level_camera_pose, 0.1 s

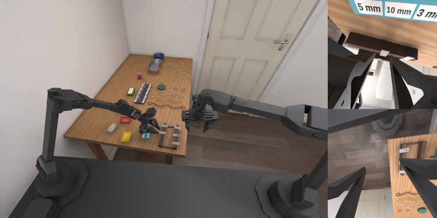R 153 543 410, 1 100 -1, -100 1 4, 66. L -34 679 508, 74 65 -16, 20 0 98, 28. Camera 730, 0 70 71, 100 0 0
R538636353501600499400501504066 L491670377574565484520500598028

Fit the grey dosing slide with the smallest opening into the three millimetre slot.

L491670377575565486518501598028
